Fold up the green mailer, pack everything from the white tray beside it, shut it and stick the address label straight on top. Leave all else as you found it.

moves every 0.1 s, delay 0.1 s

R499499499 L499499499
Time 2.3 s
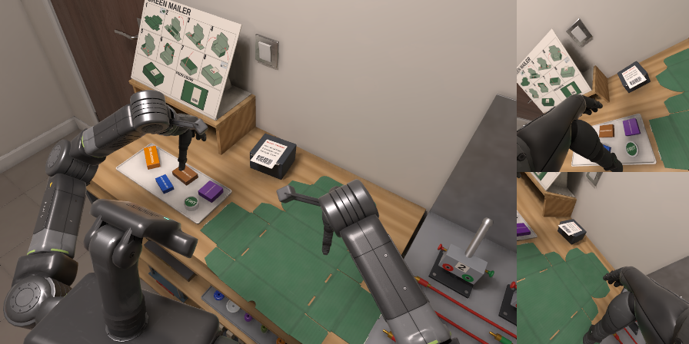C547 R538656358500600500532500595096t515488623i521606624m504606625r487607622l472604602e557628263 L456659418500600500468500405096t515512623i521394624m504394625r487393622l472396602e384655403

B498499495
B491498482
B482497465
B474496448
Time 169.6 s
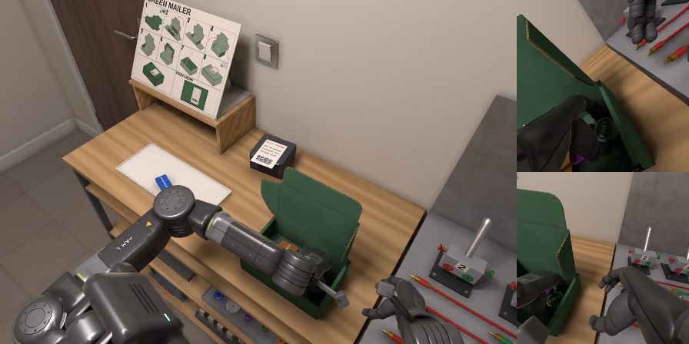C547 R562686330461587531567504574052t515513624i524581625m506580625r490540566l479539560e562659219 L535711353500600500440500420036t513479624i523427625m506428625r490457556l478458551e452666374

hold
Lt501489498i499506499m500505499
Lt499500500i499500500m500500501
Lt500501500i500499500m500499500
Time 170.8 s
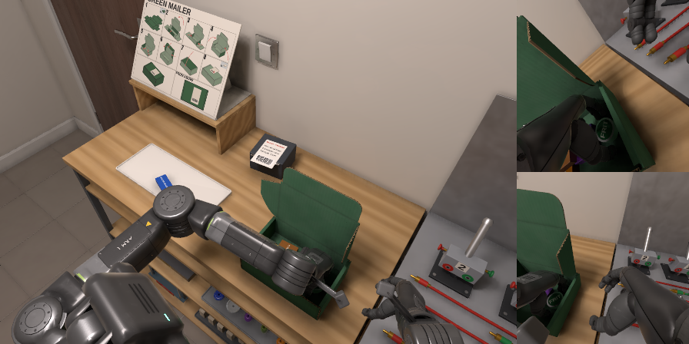C547 R562686330461587531567504574052t515513624i524581625m506580625r490540566l479539560e562659219 L535711353500600500440500420059t514490624i524416625m506417625r490459560l478459554e452666374

Lr500500502l500500502
Lr500500502
L498498500
L498488500r500500502l501500501
L498470500
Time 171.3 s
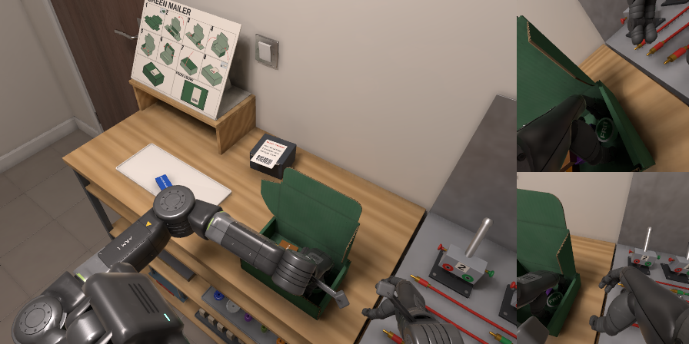C547 R562686330461587531567504574052t515513624i524581625m506580625r490540566l479539560e562659219 L535711353500600500440500420061t514491624i524415625m506416625r490459565l478460558e452666374

L499454500
L498448500l500501501e499472494
L490455507
L475466519500502500500
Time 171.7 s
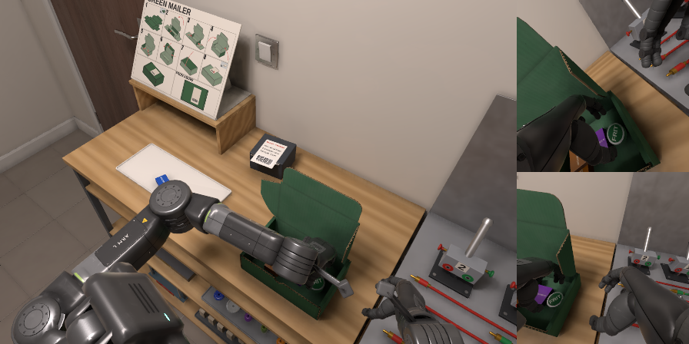C547 R562686330461587531567504574052t515513624i524581625m506580625r490540566l479539560e562659219 L535697353500600500440500420061t514491624i524415625m506416625r490459566l479460559e451659373

L460482530500503500500
L452492537500504500500
L449497538500504500500e447505531
L450499538500505501500e445505527
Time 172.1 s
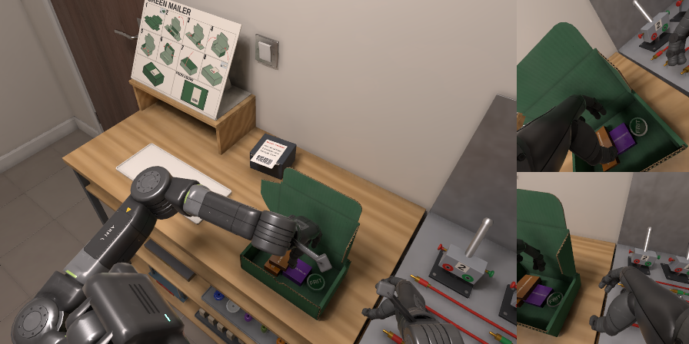C547 R562686330460587531567504574052t515513624i524581625m506580625r490540566l479539560e562659219 L523689363500600500437500422061t515491624i524415625m506416625r490459566l478461560e439656381

L450499537500505501500
L450500538500505501500
L449500538500504500500
L449499538500504500500
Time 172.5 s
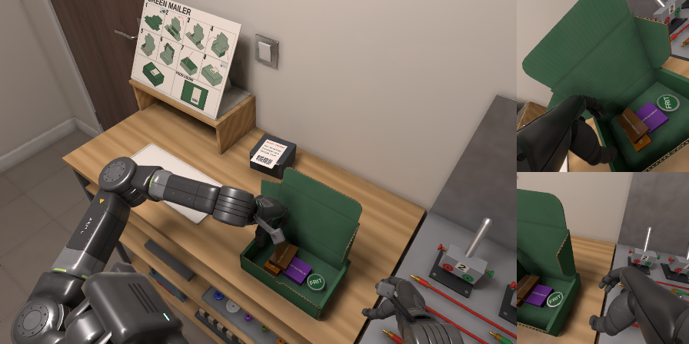C547 R562686330460587531567504574052t515513624i524581625m506580625r490540566l479539560e562659219 L505689377500600500432500426061t515491624i524415625m506416625r490459566l478461560e417659391

L449499538500504500500e439510506
L449500538500505500500
L450501538500505500500
L450502538499504500500
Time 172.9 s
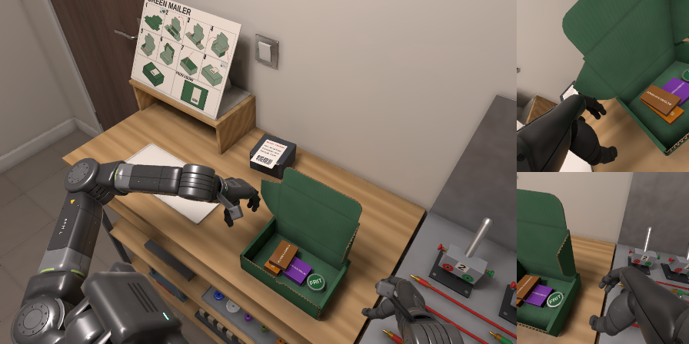C547 R562686330460587531567504574052t515513624i524581625m506580625r490540566l479539560e562659219 L486689391500600501428501430061t515491624i524415625m506416625r490459566l478461560e394663393

L450502538499504500500
L449503538500504501500
L450504538500505500500
L450504538500504500500e458507484
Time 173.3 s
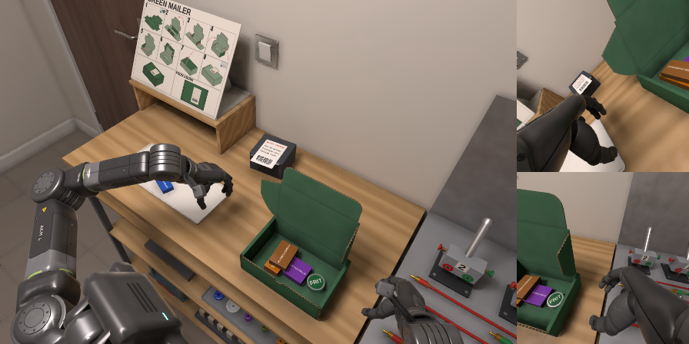C547 R562686330461587531567504574052t515513624i524581625m506580625r490540566l479539560e562659219 L467690406500600500424500434061t515491624i524415625m506416625r490459566l478461560e374668390

L450504538500504500500e462505483
L450503538501504500500e466504483
L450504538500505500500m501499500e473505485
L451504537500504500500e477504486
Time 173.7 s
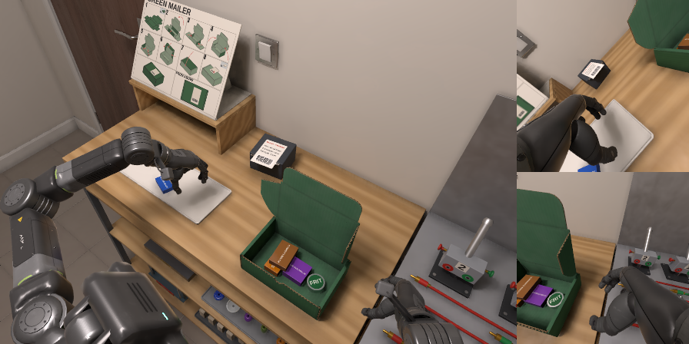C547 R562686330461587531567504574052t515513624i524581625m506580625r490540566l479539560e562659219 L448692420500600500421500439061t515491624i524415625m506416625r490459566l478461560e358671384

L453505536500504500500
L455508533501504500500
L464516526
L477525517501502500500
